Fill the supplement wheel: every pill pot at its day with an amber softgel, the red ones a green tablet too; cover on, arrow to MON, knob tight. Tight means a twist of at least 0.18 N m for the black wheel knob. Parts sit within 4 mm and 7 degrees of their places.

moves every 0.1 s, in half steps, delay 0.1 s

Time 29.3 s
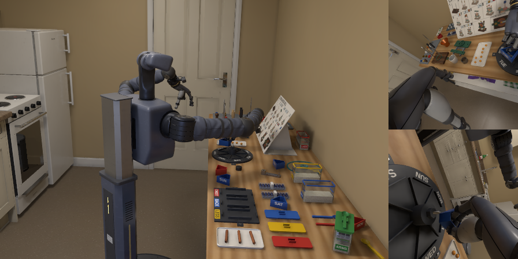C517 R555667744480588543404491473000t515541624i524554625m506555625r489543556l478542551e562622660 L489622763500600500428500431096t515512623i523394624m506394625r490460566l479461560e404603782

R501508497504510500500
R500514494507518502500
R502522493507514502500
R502526495
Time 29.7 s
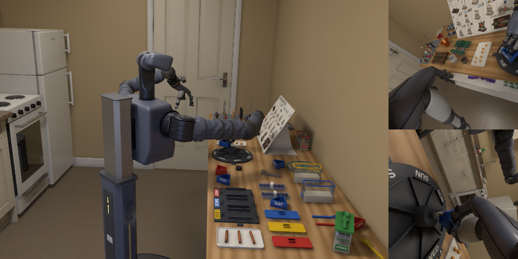C517 R556669743483586548402491481000t515541624i524554625m506555625r489543556l478542551e565624655 L489622763500600500428500431096t515512623i523394624m506394625r490460566l479461560e404603782

R500524500t502513495m499492496
R500516500
R502510495
R507504491
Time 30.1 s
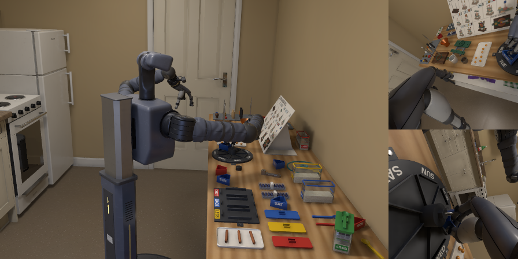C517 R556674743483586549402491482000t515541624i524554625m506554625r489543556l478542551e565627653 L488622764500600500428500431096t515512623i523394624m506394625r490460566l479461560e404603782

R505504492
R503506497497500499500
R500508500491500493500
R499508503485500489500
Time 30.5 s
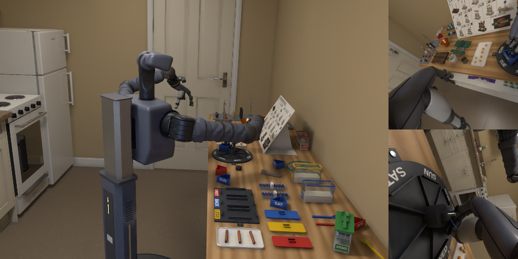C517 R556674742484586548402492482000t515541624i524554625m506554625r489543556l478542551e565627653 L488622763500600500428500431096t515512623i523394624m506394625r490460566l479461560e404603782

R499506503488500492500
hold
R504504499497500499500
hold
